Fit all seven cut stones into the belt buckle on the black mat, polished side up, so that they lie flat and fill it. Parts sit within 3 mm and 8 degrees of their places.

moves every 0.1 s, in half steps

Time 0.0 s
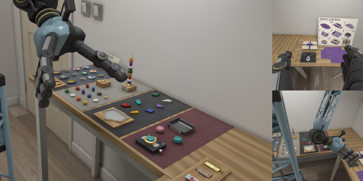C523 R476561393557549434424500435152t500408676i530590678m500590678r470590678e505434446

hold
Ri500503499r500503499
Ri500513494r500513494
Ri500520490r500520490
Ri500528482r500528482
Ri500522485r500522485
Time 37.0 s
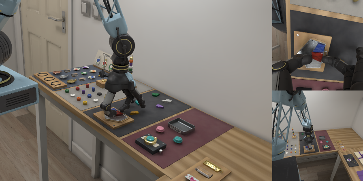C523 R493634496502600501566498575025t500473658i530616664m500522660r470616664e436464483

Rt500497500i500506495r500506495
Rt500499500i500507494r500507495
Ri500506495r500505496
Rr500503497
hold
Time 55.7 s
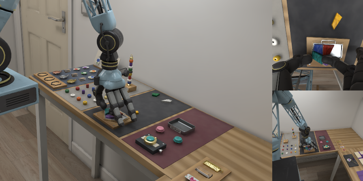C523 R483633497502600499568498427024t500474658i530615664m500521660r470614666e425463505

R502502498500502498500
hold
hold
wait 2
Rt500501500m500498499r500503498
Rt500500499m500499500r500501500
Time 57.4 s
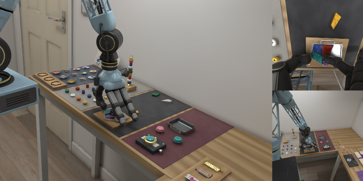C523 R483633497503600499568497426034t500471658i530623659m500527661r470623658e425463505

hold
hold
R500494500
R500488498
R498486490502500492500
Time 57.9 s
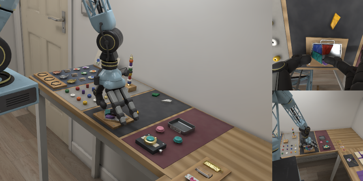C523 R483632497503600499567497426034t500471658i530625657m500527661r470624657e424462504

R497488482503500484500
R495492474501500486500
R497496470498500496500
R501500472498500510500
R503502476497500518500
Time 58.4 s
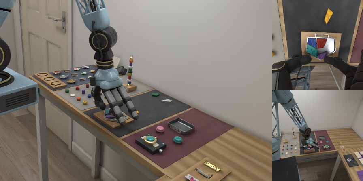C523 R483630491508600499567494426034t500471658i530625657m500527661r470624657e421460499

R502502488497500514500
hold
hold
hold
hold
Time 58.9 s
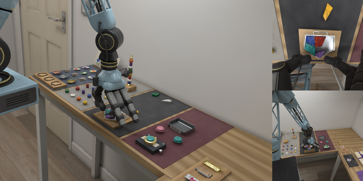C523 R483630489502600498568497426034t500471658i530625657m500527661r470624657e424461501

R498502500
R496504500
R496508502
R496510502500500502500
R498508500
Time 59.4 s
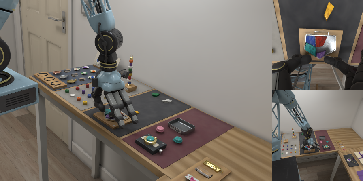C523 R482632490502600498568497426034t500471658i530625657m500527661r470624657e425462501

R500506500
R504502502
R506500504
R508500504
R506500504
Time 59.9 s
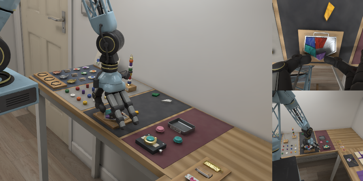C523 R483632490502600498568498426034t500471658i530625657m500527661r470624657e427463502

R504500502
hold
hold
R502492502m500498499
R504486504500502498500t500502499i500498502m500495498r500498502
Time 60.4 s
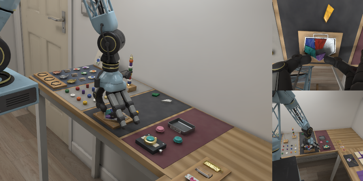C523 R484632491502600498568498426033t500471658i530625657m500527660r470624657e426463502

R511482516502506494500t500501500i500500501m500498499r500501500
R521484529502512488500t500502500m500498500r500500501
R532486545503518482500t500503499i500497503m500496498r500496503
R540490558505524478500t500499500i500500499m500500501r500500499
R547490570509528476500t500500501i500501499m500501501r500502498
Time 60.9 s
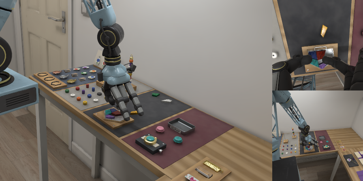C523 R491628501515599500555492417027t500473657i530622659m500523659r470622659e421461504

R555492576511530476500t500500501
R561496584513532480500
R567500591513534486500m500501500
R570502595514536493500
R570504595514536495500
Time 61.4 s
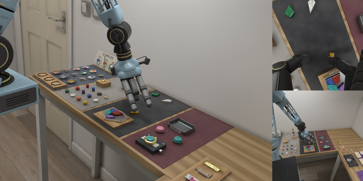C523 R508627524527596504526496404029t500473658i530625657m500525660r470625656e423465517

R569508593512536496500
R569512591510534500500
R565516589508534506500
R563516580504532512500
R555514572497528516500e522572593
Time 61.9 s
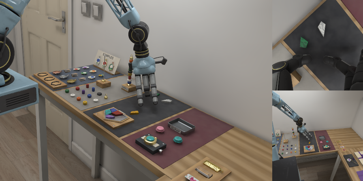C523 R525631546522598501496502400029t500473658i530625657m500525660r470625656e428480541

R550512564495524518500e525572581
R540510550495520514500e522562561
R529508537496516510500
R515504519
hold
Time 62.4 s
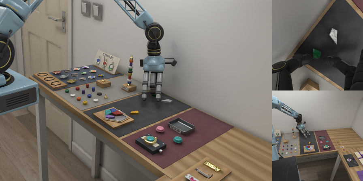C523 R532633556512599495482497402029t500473658i530625657m500525660r470625656e432494556

hold
R500498500
hold
hold
R500504500
R500510502502500500500
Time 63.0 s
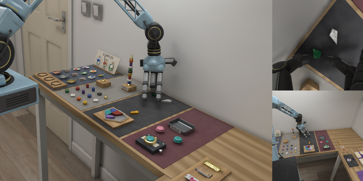C523 R532633556513599495482498402029t500473658i530625657m500525660r470625656e432494556

R500516502
R500516500
R500512500
R500508500
hold
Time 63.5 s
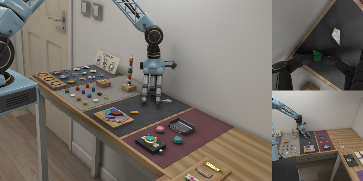C523 R532636556513599496482499402029t500473658i530625657m500525660r470625656e434495556

R498502500
hold
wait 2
R500502498t500504500m500497500
Rt500505500m500495500
Rt500505500
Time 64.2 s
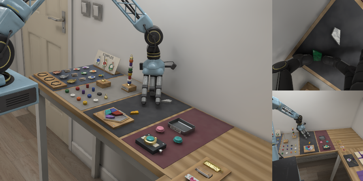C523 R532637556512599496482498402024t500475658i530625657m500523660r470625656e434495556

Rt500504500m500495500
Rt500503500m500495500
Rt500503500m500495500
Rt500499499m500499499
Ri500497502m500498499r500496503
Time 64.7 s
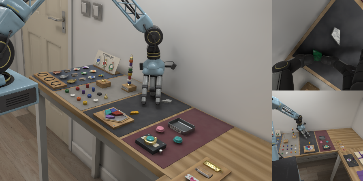C523 R532637556513599496482499402017t500478658i530624657m500519660r470625657e434495556

Ri500496503m500498498r500495504
Rt500502499i500495504m500497499r500495504
Ri500495504r500497503
Ri500495504r500497503
Rm500498499r500496503
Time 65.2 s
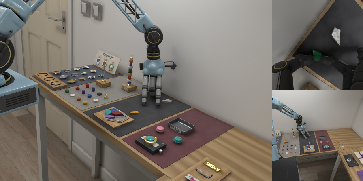C523 R532637556512599496482499402017t500477658i530617663m500518660r470619662e434495556

Rr500496503
hold
R500496500
R500488500
R496482494500494500500
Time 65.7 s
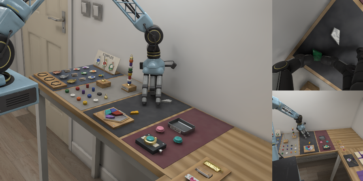C523 R532635556513599496482498402017t500478658i530616664m500518660r470616664e434495556

R491482484502482498500
R487484473502470494500
R481484465502462490500
R476486457500454488500
R472488451501446486500
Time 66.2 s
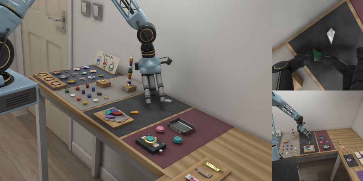C523 R528632548520598502514499401017t500478658i530616664m500518660r470616664e432484544

R472490447499442486500
R472488445494440488500
R470490445490438490500
R468492441488434494500
R466492435486432497500
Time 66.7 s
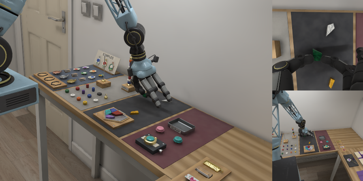C523 R520629533526596509565489425017t500478658i530616664m500518660r470616664e434471519

R467492433484430499500
R466494435484428499500
R468496437484430499500
R470498439486432499500
R468500443488434502500
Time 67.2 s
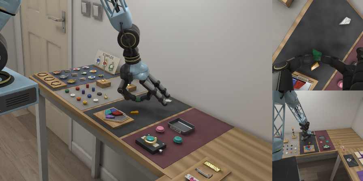C523 R512628517522597511596480479017t500478658i530616664m500518660r470616664e434466499

R470502441488436502500
R472502441488436504500
R472504443490436508500
R472506443490436512500
R472506445491436516500
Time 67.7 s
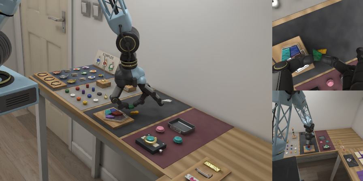C523 R504629502511599511592486537017t500478658i530616664m500518660r470616664e435464484

R474506449495440516500
R480506453497446516500
R484504459499454514500
R485502469502464512500
R487502475502474508500
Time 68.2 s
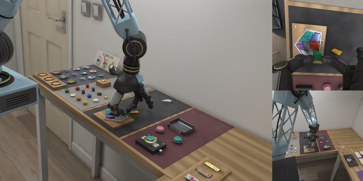C523 R499630492494599511569496572017t500478658i530616664m500518660r470616664e439466475

R495502486500484504500
R498500496500494502500
hold
hold
R500502500
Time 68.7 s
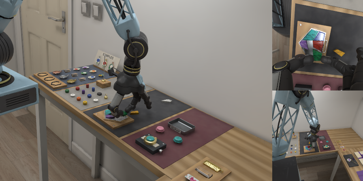C523 R498630490493599510566497575017t500478658i530616664m500518660r470616664e440467473

hold
R498504500
R498506500
R500508500
R500508500
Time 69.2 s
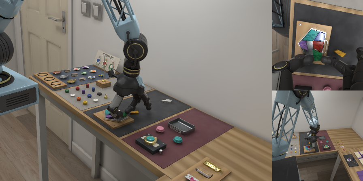C523 R498632490493599510566497575017t500478658i530616664m500518660r470616664e441467473

R498506500
R496504502
hold
R498502502
R498504500
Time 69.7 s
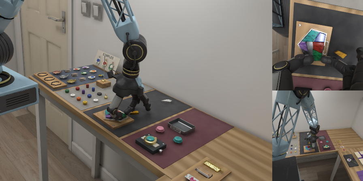C523 R498633491493599510566497575017t500478658i530616664m500518660r470616664e441467473

R500506500
R502504500
R502502500
R502500500498502498500
hold
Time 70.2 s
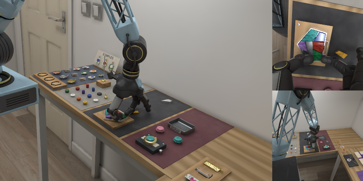C523 R498634491493599510567497574017t500478658i530616664m500518660r470616664e442468474

R500500502500500500500
hold
hold
hold
Rt500501500m500498499
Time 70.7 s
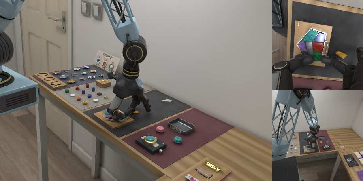C523 R498634491493599510566497575017t500478658i530616664m500518660r470616664e442468474

Rt500499500m500499500
Rm500501500
Rt500499500
Rt500498500i500502499m500504500r500502499
Rt500496500i500504497m500505500r500504497
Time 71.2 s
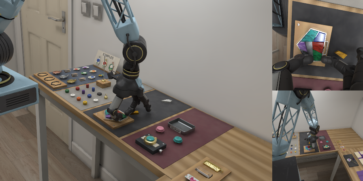C523 R498634491493599510566497575021t500476658i530617663m500520660r470617663e442468474

Rt500497500
Ri500504497m500503500r500504497
Ri500504497r500504496
Ri500504497r500504497
Rr500502498
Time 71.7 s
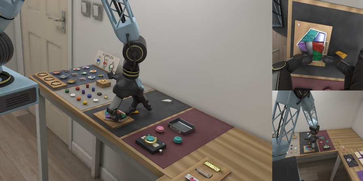C523 R498634491493599510566497575027t500474658i530623658m500524660r470621660e442468474

Rr500505496
Ri500502498
Ri500502498r500503497
Rr500501499
R500496500t500499500m500501500
R502488500
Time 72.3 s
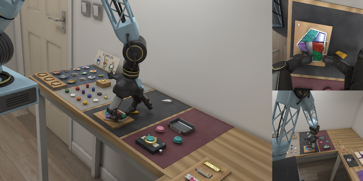C523 R498634491493599510566497575027t500473658i530623659m500524660r470625657e442468474

R508482506500494496500i500503497
R515482519500486488500m500501500
R527486531501476478500
R536486541501468468500
R544488550501460464500
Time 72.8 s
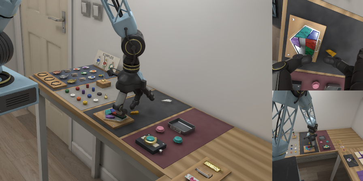C523 R504630497505599510553488584029t500473658i530622659m500525660r470625657e438465475

R552490556499452464500
R560492562495448468500
R565494569491444476500
R569498573489442482500
R573504573487440485500
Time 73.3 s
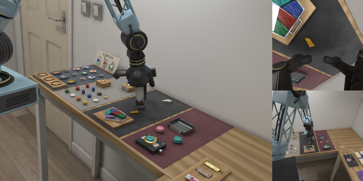C523 R519628513524596513505486599029t500473658i530622659m500525660r470625657e441467479

R573506573486440487500
R571508575484442491500
R569510571484444499500
R567514567484446509500
R562514558483450517500
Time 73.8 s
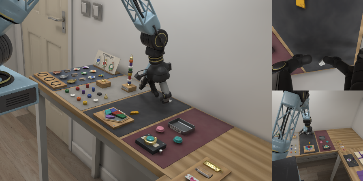C523 R538630531519598511454499589029t500473658i530622659m500525660r470625657e457478484

R556514552483456523500
R546510546485464523500
R537508535489472520500
R523504523494482512500
R510502510498492506500
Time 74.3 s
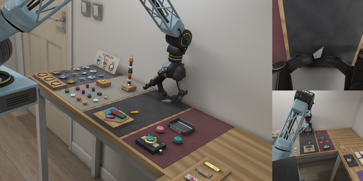C523 R548633542499600502430498571029t500473658i530622659m500525660r470625657e474494486

hold
hold
hold
R500504500
R500510500
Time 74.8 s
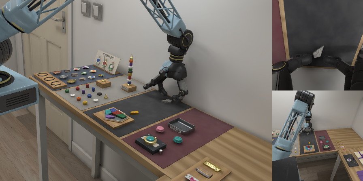C523 R548633542498600502429497571029t500473658i530622659m500525660r470625657e475495487

R500514500
R500514500
R498512500
R498508500
R500504500
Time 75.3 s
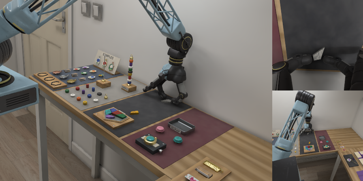C523 R548636542498600502430497571029t500473658i530622659m500525660r470625657e476496487

R500502500
hold
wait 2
Rt500504500i500502498m500496500
Rt500505500m500495500
Rt500505500m500495500
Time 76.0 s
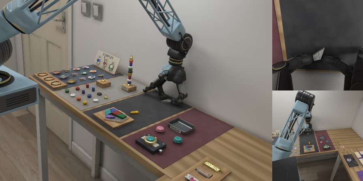C523 R548636542498600502430497571024t500475658i530622660m500523660r470625657e476496487

Rt500504500i500503497m500495500
Rm500495500
Rt500499500m500498500
Rt500499499i500502498m500498498r500497502
Ri500501499r500495504
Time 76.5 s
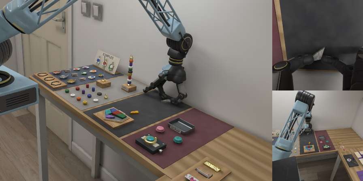C523 R548636542498600502430497571019t500477658i530621661m500519661r470624657e476496487

Rt500502499i500500499m500497499r500494505
Ri500500499r500495504
Ri500501499r500496504
Rr500497503
hold
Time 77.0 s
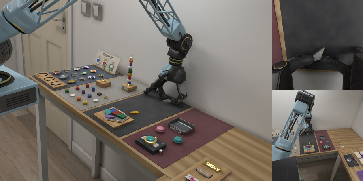C523 R548636542498600502430497571019t500477658i530616665m500519661r470618663e476496487

Rr500501499
hold
R500496500
R498488498
R490478490500500494500
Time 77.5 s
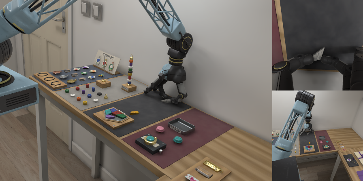C523 R548636542498600502430497571019t500477658i530616664m500519661r470616665e476496487

R477470477505502486500
R459466460507504476500
R444468448511504468500
R432472437511504468500
R425478427509504472500
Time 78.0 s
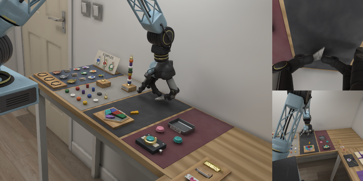C523 R538628531520598509432507573019t500477658i530616664m500519661r470616665e457478482

R419484419505506480500
R415488415500506492500
R413492413498506502500
R413500411496506506500
R415508413496506510500
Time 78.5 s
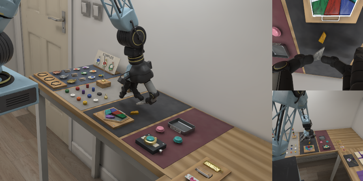C523 R516626509528596508437512577019t500477658i530616664m500519661r470616665e437465476

R421512419493506518500
R431516423493506526500
R439516432493504534500
R448514444495504534500
R460510456497504528500
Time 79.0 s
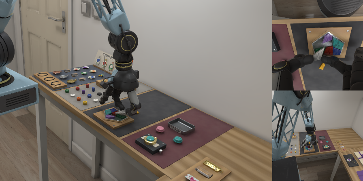C523 R498629490508600503439503579019t500477658i530616664m500519661r470616665e434464465

R473506471499502520500
R487502485
hold
hold
hold
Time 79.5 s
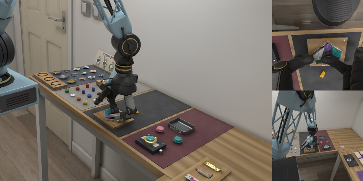C523 R494630486499600502439498579019t500477658i530616664m500519661r470616665e435465462

R500502500498500502500
hold
R500506502
R500506500
R500508500
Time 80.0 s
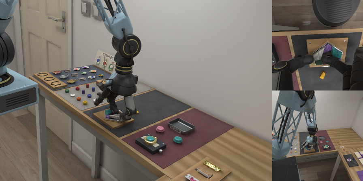C523 R494631486498600502439498579019t500477658i530616664m500519661r470616665e437466462

R500508500
R500506502
R500502504
R500500504
hold
